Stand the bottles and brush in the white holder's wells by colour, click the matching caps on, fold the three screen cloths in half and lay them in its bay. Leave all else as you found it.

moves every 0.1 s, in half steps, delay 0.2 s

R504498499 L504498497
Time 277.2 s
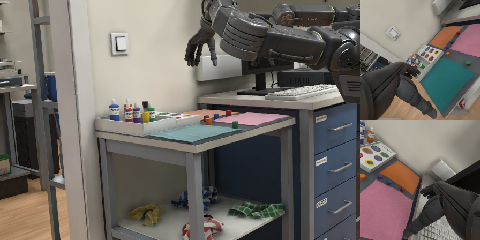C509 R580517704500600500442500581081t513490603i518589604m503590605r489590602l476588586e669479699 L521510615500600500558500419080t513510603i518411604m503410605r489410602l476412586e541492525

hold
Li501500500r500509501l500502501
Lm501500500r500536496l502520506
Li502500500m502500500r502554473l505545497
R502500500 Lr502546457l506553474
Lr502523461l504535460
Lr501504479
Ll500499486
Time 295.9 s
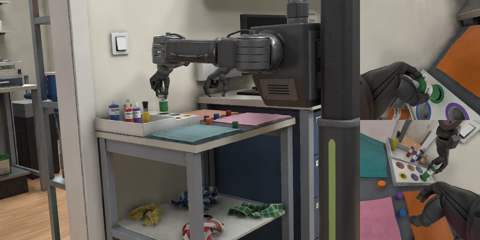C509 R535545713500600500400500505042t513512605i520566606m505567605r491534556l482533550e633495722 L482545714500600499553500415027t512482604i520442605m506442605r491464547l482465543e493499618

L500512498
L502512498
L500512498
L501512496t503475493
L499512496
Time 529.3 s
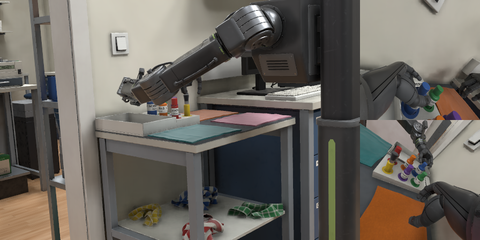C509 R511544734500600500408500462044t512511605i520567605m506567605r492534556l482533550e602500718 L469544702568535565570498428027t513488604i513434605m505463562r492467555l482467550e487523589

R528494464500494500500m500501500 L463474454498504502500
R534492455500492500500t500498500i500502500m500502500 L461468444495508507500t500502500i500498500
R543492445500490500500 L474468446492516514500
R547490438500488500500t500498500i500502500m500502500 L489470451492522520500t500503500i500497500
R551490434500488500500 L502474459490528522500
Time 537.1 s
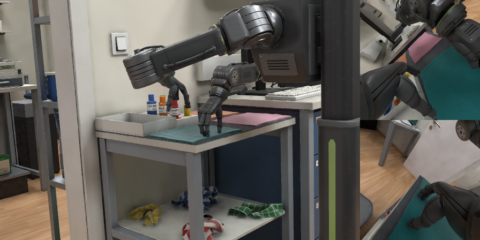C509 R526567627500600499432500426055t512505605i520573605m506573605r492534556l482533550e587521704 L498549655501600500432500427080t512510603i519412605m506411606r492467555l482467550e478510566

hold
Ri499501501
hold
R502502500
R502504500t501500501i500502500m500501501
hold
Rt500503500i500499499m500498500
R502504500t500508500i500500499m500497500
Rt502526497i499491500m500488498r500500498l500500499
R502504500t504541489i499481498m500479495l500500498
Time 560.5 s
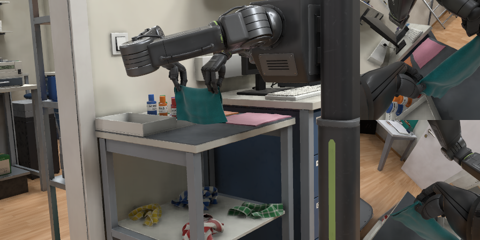C509 R530532625500600500432500427000t513538602i521549605m505548604r491536547l481535542e580502707 L499532654500600500432500427000t517461601i519450605m505454604r491464547l482465542e476501566

Re501480504 Le498488498
hold
L502498500
hold
hold
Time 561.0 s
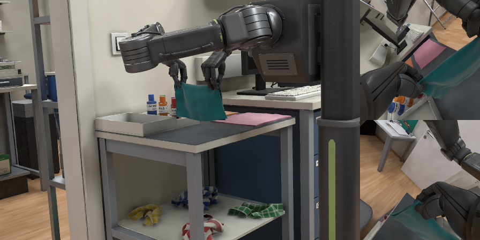C509 R530530625500600500432500427000t513538602i521549605m505548604r491536547l481535542e579498708 L499530654500600500432500426000t517461601i519450605m505454604r491464547l482465542e476499566

hold
hold
hold
R500496502 L498496502
R495492507 L495492507
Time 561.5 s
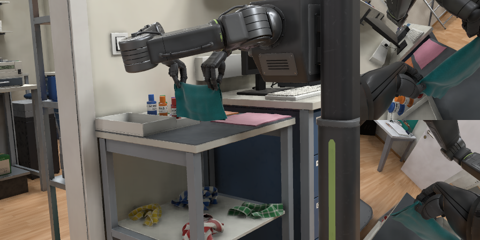C509 R530530625500600500432500427000t513538602i521549605m505548604r491536547l481535542e579498708 L499530654500600500432500426000t517461601i519450605m505454604r491464547l482465542e476499566

R488486514 L488486514e497484515
R482482522 L483480519e496474521
R473480531 L473478529502500502500e497476525
R465480539 L464478537503500504500e498482535
R456484547 L457482545505498507500
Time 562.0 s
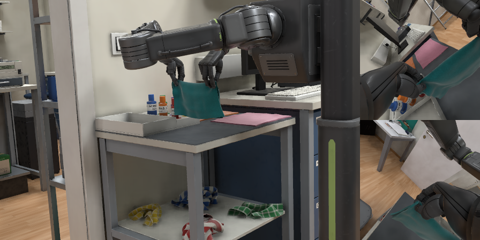C509 R527527628500600500432500427000t513538602i521549605m505548604r491536547l481535542e580497708 L496528657500600500432500426000t517461601i519450605m505454604r491464547l482465542e475496569

R451488552502498502500 L452488550506498509500
R449492554 L451492552508496511500
R449496554 L449496554508496511500
R449498554 L449498554510496510500
R447500555 L449498554510496512500
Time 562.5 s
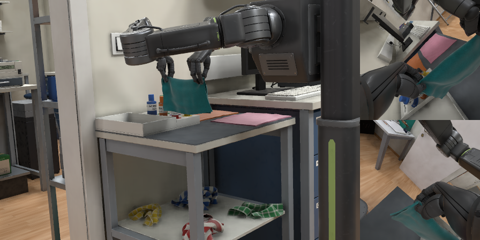C509 R516525638500600500433500426000t513538602i521549605m505548604r491536547l481535542e581496709 L485525667495600504434500425000t517461601i519450605m505453604r491464547l482465542e476495577

R447498555 L449498554510496512500
R447498555 L449498554508496513500
R447498555 L449498554508494513500e511492549
R447498555 L449498552508494513500e512488551
R447500555 L449498552510494512500
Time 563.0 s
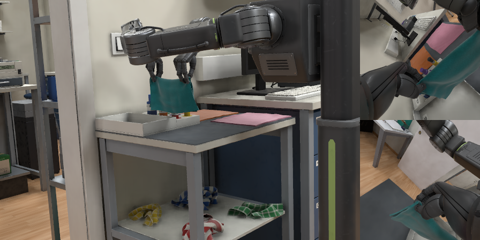C509 R505525649500600500433500426000t513538602i521549605m505548604r491536547l481535542e580496708 L474525679488599510435499424000t517461601i519450605m505453604r491464547l482465542e477494587

R449498554 L449498552510496512500
R447498555 L449498554510496512500
R449498554 L449500554510496512500
R451504552e472492479 L451504554510496512500
R454512549e474488480 L454512549508496513500
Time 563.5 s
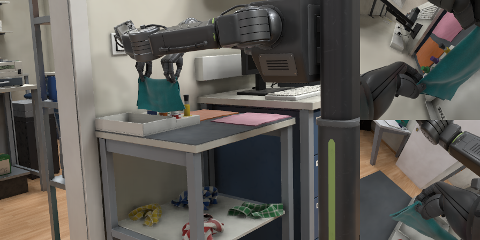C509 R493525661500600500433500426000t513538602i521549605m505548604r491536547l481535542e575496705 L462525690480597515438500422000t517461601i519450605m505453604r491464547l482465542e481493598

R461524540e479484484 L463524540508496511500
R469534532500502502500 L473534529508496511500
R481538520 L483540517
R492540510 L491542508505498507500
R498536502 L498538502
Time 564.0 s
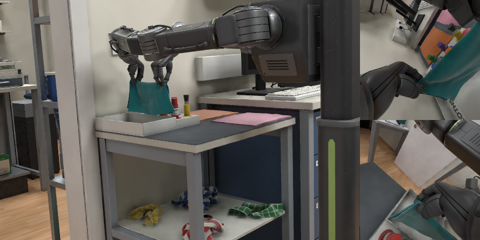C509 R485530669500600500432500426000t513538602i521549605m505548604r491536547l481535542e572495702 L454530698474594520440500420000t517461601i519450605m505453604r491464547l482465542e485494608

R502530500 L502530500
R502522500 L504522499
R502516500 L504514499
L504508499500500502500
L504502497
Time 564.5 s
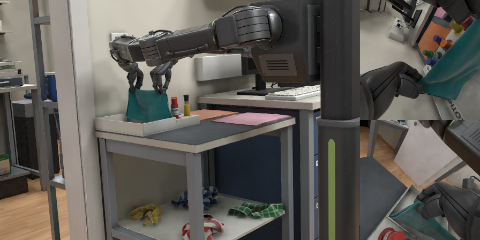C509 R485537670500600500432500427000t513538602i521549605m505548604r491536547l481535542e572498701 L454537699472594521440500420000t517461601i519450605m505453604r491464547l482465542e486497608

hold
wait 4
R504498499
L506498497
hold
R504498499
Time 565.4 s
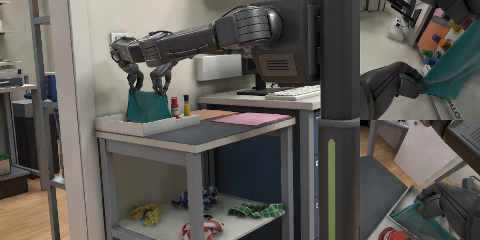C509 R485537670500600500432500427000t513538602i521549605m505548604r491536547l481535542e572498701 L454537699471593521440500420000t517461601i519450605m505453604r491464547l482465542e486497607

hold
hold
L504498497502500500500
L504500497504498499500
R502500500 L504500497508498499500
R502502500 L502502498510498498500
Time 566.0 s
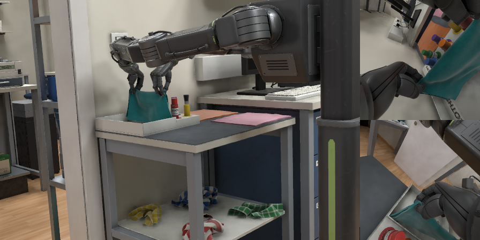C509 R485537670500600500432500427000t513538602i521549605m505548604r491536547l481535542e572498701 L454537699471593522440500420000t517461601i519450605m505453604r491464547l482465542e485498607

L502502500512500498500
R502504500 L502502500514500497500
R502504500 L504504499515500495500
R502504500 L504504497515498495500
R502504500 L502502498515498495500
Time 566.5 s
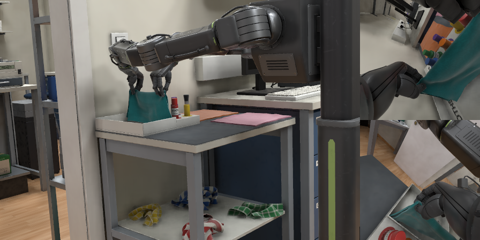C509 R485538670500600500432500427000t513538602i521549605m505548604r491536547l481535542e572499701 L454538699473592529440508420000t517461601i519450605m505453604r491464547l482465542e484501603

R502504500500500498500 L502504498516498497500
R502504500 L504502499516500497500
R502504500 L504504499516500497500
R502504500 L504504499515500495500
R502506500 L502506498515498495500
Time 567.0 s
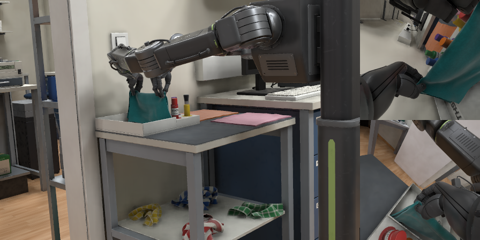C509 R484539670500600500432500427000t513538602i521549605m505548604r491536547l481535542e571499701 L454539699476589539441518421000t516461601i519450605m505453604r491464547l482465542e484505600

R499512496 L499512494514498497500
R497516493 L494516491512498498500
R494522489502500498500 L492522487
R489524486504500497500 L489524484504500501500
R486524482506500497500 L486526480
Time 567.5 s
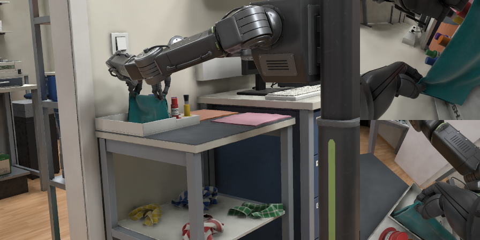C509 R484542669501600500432501427000t513538602i521549605m505548604r491536547l481535542e570500700 L453542699477586546443527423000t516461601i519450605m505453604r491464547l482465542e484510597

R484522479506500497500 L483522477
R484520479506500497500 L483522477498500502500
R483520477506500497500 L483520477496500503500
R483520477504500497500e469494467 L483520477
R483520477504500497500e471492467 L483520477495500505500
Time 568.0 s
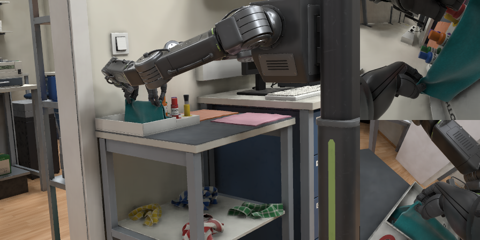C509 R480547665504600504432505427000t513538602i521549605m505548604r491536547l481535542e566501694 L449547694476585546442526423000t516461601i519450605m505453604r491464547l482465542e484512595

R483520477506500497500e471490465 L481520477495498505500
R483520477506500497500e468492461 L483522477493498505500
R482522479506500497500 L483522477493498505500
R482522479504500497500 L484522479493500505500
R484524479504500497500 L484522479493500507500
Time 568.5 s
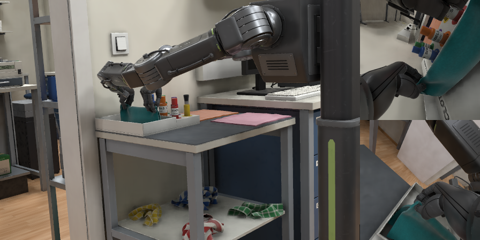C509 R476552661507600507433509427000t513537602i521549605m505548604r491536547l481535542e560500687 L445552690473586543442521422000t516461601i519450605m505453604r491464547l482465542e484513594

R484524479504500497500 L484522481491500506500
R486524478 L486524480491500506500
R486524480504500499500 L488524482491500506500
R488524482 L489524484493500505500
R491522485 L491522485495500505500
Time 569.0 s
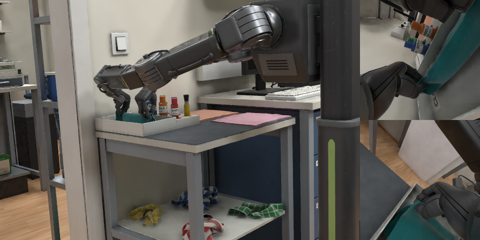C509 R472557657509599509433512427000t513537602i520549605m505548604r491536547l481535542e555501678 L441557685470588538441514421000t516461601i519450605m505454604r491464547l482465542e484513594

R493518487502500500500 L493518487495500505500
R496514489 L496514489
R498510490 L497510493497500505500
R499508494 L499506494
hold
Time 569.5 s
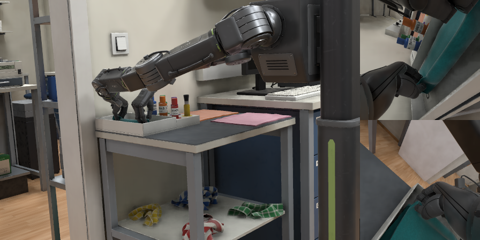C509 R469561654509599510433514427000t513537602i520549605m505548604r491536547l481535542e552503670 L438562683468588535440510420000t516461601i519450605m505454604r491464547l482465542e484514594

hold
R506498499
hold
hold
hold
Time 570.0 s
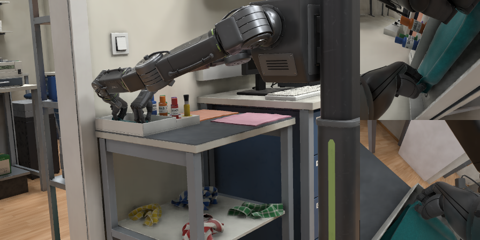C509 R469562654509599510433514427000t513537602i520549605m505548604r491536547l481535542e552503668 L438562683467588535440509420000t516461601i519450605m505454604r491464547l482465542e484514595

hold
hold
hold
R508496500
hold
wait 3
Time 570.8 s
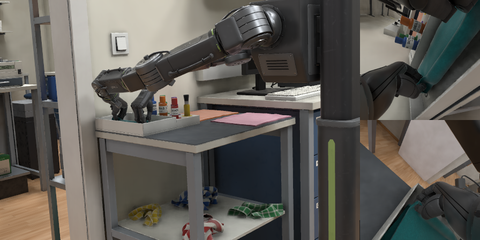C509 R469562654509599510433514427000t513537602i520549605m505548604r491536547l481535542e552503669 L438562683467588535440509420000t516461601i519450605m505454604r491464547l482465542e484514595

R506498499
L504498497498500500500
R506500497498500500500
R504500497 L502500498496500501500
R503502495496502503500 L501500496494500503500
R503500495497502505500 L501500496
R505500495495500505500 L503500495494500503500
R505500495495500505500 L503500495494498503500
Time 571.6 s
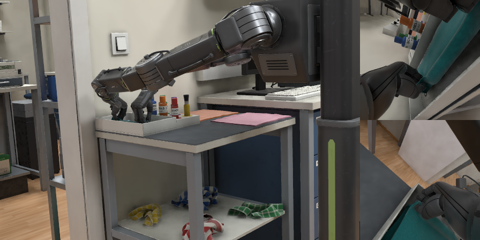C509 R469562653509599509433512427000t513537602i520549605m505548604r491536547l481535542e552504670 L438562682466588533440507420000t516461601i519450605m505454604r491464547l482465542e484513595

R503502495495500505500 L503500495494498503500
R503502495495500505500 L501500494494500503500
R503502495
R503500495497500505500 L501500496494500503500
R503500495497500505500
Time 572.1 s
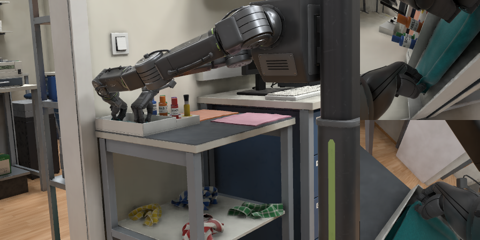C509 R468563652505600505432507427000t513537602i520549605m505548604r491536547l481535542e553505671 L437563681465589530440503420000t516461601i519450605m505454604r491464547l482465542e484513595

L501500496
R504500497496500503500 L504498497496500501500
L504498497
hold
hold
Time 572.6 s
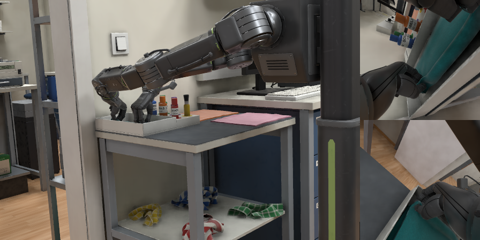C509 R468563652503600503432504427000t513537602i520549605m505548604r491536547l481535542e554506672 L437563681464589527440500420000t516461601i519450605m505454604r491464547l482465542e484512596

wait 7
R506496499t506532478i495478489m499481489l500500501 Lt502470479i497522490m499516490l500500501
R508496500t503519490i497486494m499489494r500500502l501499503 L504494499t500483491i498514495m499509495r500500502
R508494500t500499500i499497498m500498499r500497505l501498506 L504494501500500502500t497502501i500504499m500499500r500502506l501502504
R509494502t500491503i499502500m501502501r500498507l500499504 L504492501t496511503i501499500m501495501r500502505l501502506
R509492502t500486503i499505500m501506501 L506492501t496515503i501496500m502492501l500501504
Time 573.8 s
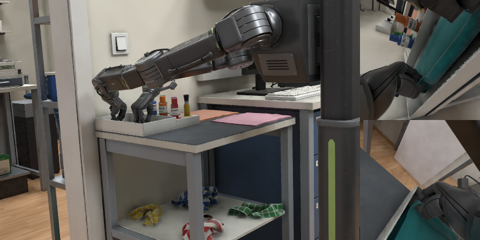C509 R468563651503600502432504427000t513537602i521549605m504549605r491536548l482534544e554506673 L437563681464589527440500420000t516462602i519450605m504454604r491464548l481465543e484512596

R509492504i499503500m501504500l500500501 L506492501t495512502i501499500m501496501r500500502l500500502
Rt500489501i499507500m500507500r500500502l500500501 L506492501t498512500i500494500m500493500r500500502l500500501
R507494503t500498500i500502500m500501500 L506492501t500502500i500499500m500499500l501501502
R507494503t500496499i500505500m500505500l501500501 L506492501t501504500i500495500m500495500r500500502
R507492503l501500501 Lt501501500l500500501
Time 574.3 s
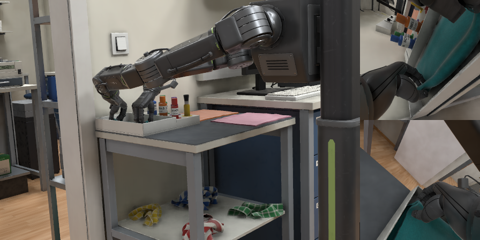C509 R469562652503600503432504427020t513522605i519555605m505555605r492534555l481533548e555506675 L437562681463589527440499420020t512478605i520446605m505445605r492466554l482467548e484512595

R506494501t500498500
Rt500499500i500502500m500502500l500500501 L506496499502500500500
R506492499500502502500 L506492499t500501500i500499500
R506486499t500498500i500503500m500502500 L506486499t500502500i500498500m500498500
R506472501m500502500 L506478497500500500500i500498500
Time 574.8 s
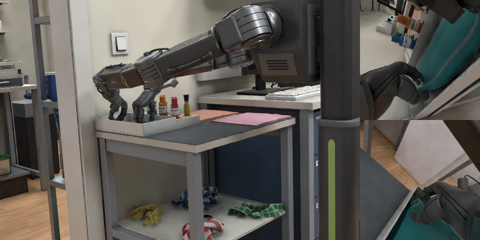C509 R469561652503600503432504427026t513520604i520559605m506559605r492534555l482533549e556506676 L437562681464589527440500420025t513480605i520442605m506441605r492466555l482467550e484512595

R506462501498500502500t500497500m500502500 L507468497498500498500t500502500i500498500
R511448502t500497500i500503500m500503500 L511458494t500503500i500497500m500498500e486478492
R513442502t500497500 L513450495497500496500t500502500
R516438501496500501500t500496500i500504500m500504500e510466531 L517444495495500495500t500504500i500496500m500496500
R519438503i500502500m500502500e512470530 L521444494495500493500t500502500i500499500m500498500
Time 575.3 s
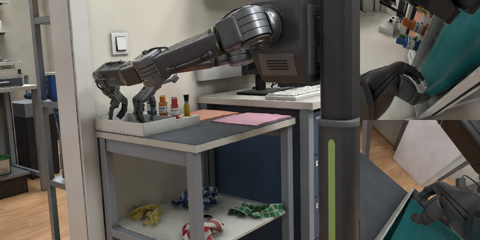C509 R470555653501600502432503427033t512517604i520562605m506562605r492534555l482533550e557503681 L438556681464589527440500420031t512483605i520439605m506439605r492466555l482467550e482509592

R521444502496500503500t500496500i500503500m500504500e512472532 L523446494495500493500t500504500i500497500m500496500
R521450504t500498500m500502500 L523450494495500493500t500502500m500499500
R519458503t500497500i500503500m500503500 L523454494495500493500t500503500i500497500m500497500
R515464503 L521460494495502493500
R513474502 L518466497t500503500i500498500m500497500
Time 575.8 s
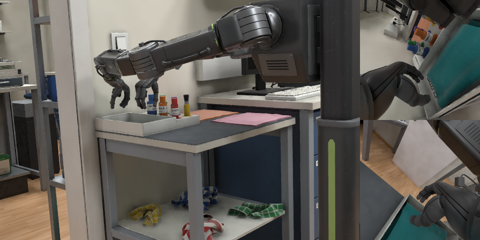C509 R473544653500600501431501427041t512512604i520566605m506567605r492534555l482533550e560497688 L442546680468592523440500420039t512486605i520435606m506435605r492466555l482467550e479504589

R508482500 L516472497497500494500
R506490501 L512480498i500498500
L510486498
hold
L506494499
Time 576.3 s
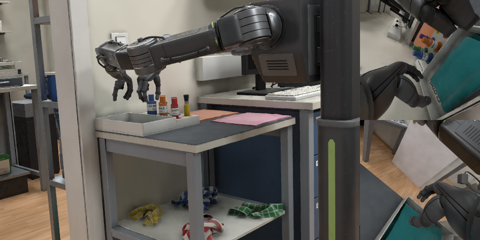C509 R474539653500600501431500427044t512511604i520568605m506568605r492534555l482533550e561495689 L445540679472594521440500420044t512489605i520432605m506432605r492466555l482467550e479502589

hold
R504498499
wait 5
R502500500
hold
hold
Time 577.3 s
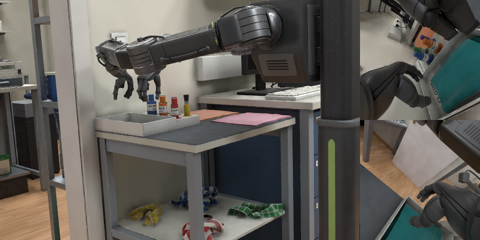C509 R474539653500600500431500427044t512511604i520568605m506568605r492534555l482533550e561495689 L445539679472594521440500420045t512489605i520432605m506432605r492466555l482467550e479502589

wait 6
R510494500 L509494502498500498500
R517492503t500499500i500501500m500501500 L515492503498502498500
R529486505 L526484507497502496500
R542480506t500498500i500502500m500502500 L537480511495502497500t500502500i500499500m500499500
R556472508498498500500 L550472517495502493500
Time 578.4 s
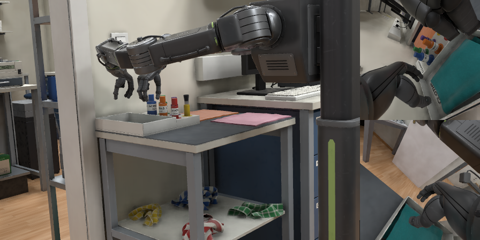C509 R475539654500600501431501427045t512510604i520568605m506568605r492534555l482533550e562495691 L446539679473594520440500420045t512489605i520432605m506432605r492466555l482467550e479501589

R569466509i500502500 L561466521492504491500i500498500m500498500
R580464514i500501500 L572464525492504491500
R588464516t501499500i500501500m500501500 L579464528492506489500t501501500e506480523
R593472519 L585472531492504491500
R596482523t500499500i500501500 L589482530492504491500t500501500i500499500m500499500
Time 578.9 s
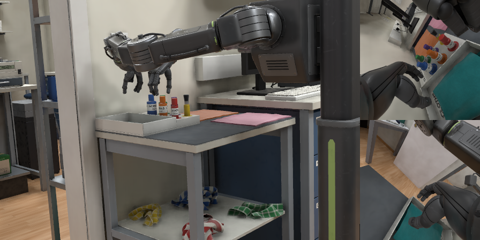C509 R488533656499600500432500427048t512509604i520570605m506570605r492534555l482533550e573493703 L457533683478596517438500421048t512491605i520430605m506430605r492466555l482467550e479498592

R595492527t500499500e577496553 L591492532495504493500t500501500
R595498531t500499500m500501500e578496548 L594496533495504493500t500501500
R596500533 L594500533495502493500
R596500533t500499500 L594500533495502493500t500501500m499499500
R596502533 L596502533495502493500
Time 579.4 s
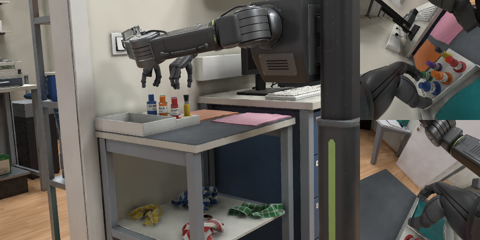C509 R506530661499600500432499427051t513508604i520571605m506571605r492534555l482533550e589491714 L475530690484598513436499423050t513492605i520429605m506429605r492466555l482467550e481497597

R596502533t500499500i500501500m500501500 L594502533495502493500i500499500m500499500e519498535
R596502533 L593502531495502493500
R596502533 L593502531t500501500
R596504533 L595502531497502494500
R596504533t500499500i500501500 L593502531495502493500m500499500
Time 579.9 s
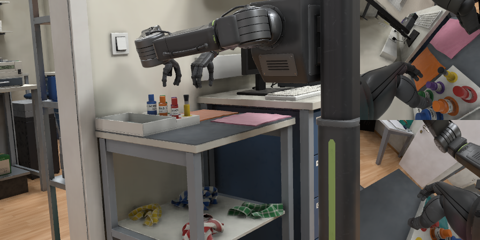C509 R526531668499600500432499427052t513507604i520572605m506572605r492534555l482533550e608492721 L494531697489599509435499424052t513493605i520428606m505428605r492466555l482467550e484497605

R595504531 L593502531495504493500
R595504531m500501500 L593502531495504493500t500501500i499499500
R593502531 L593502531497502494500
R593502531t500499500e606490488 L591502532497502494500e538498552
R593502531 L591502532497502493500i500499500e540494551
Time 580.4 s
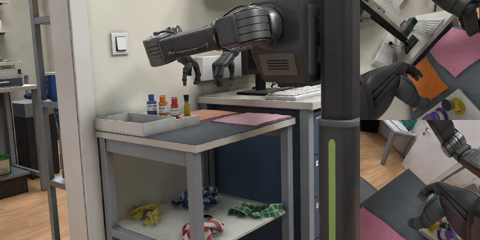C509 R545532675499600500432499427054t513506604i520573605m506572605r492534555l482533550e630493722 L514532704493600505433499425053t513494605i520428606m506427605r492466555l482467550e490498614

R593502531i500501500 L591500532495502493500m500499500
R593504531 L593502531495502493500
R591506532 L591504530495502495500
R587514528 L584512527497502494500e547492546
R578526526 L578524524e542486539
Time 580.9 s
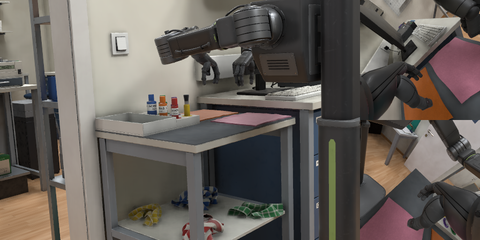C509 R564533682499600500432499427055t513506604i520573605m506573605r492534555l482533550e653490717 L533532711498600501433499426055t512494605i520427606m506427605r492466555l482467550e499497625

R565546522 L563544521499502496500e536488530
R552564517 L552564517
R541576513 L539576513
R532580510 L532582508
R524580508 L523580504
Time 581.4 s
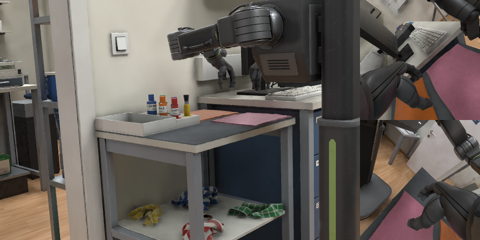C509 R579541688499600499432499427055t513506604i520573605m506573605r492534555l482533550e667489710 L547541716500600499432499427055t513494605i520427606m506427605r492466555l482467550e507497631

R517574503 L516574501
R508566500 L508566500
R504558497 L504558497
R502548498 L502548498
R502538498 L501538496
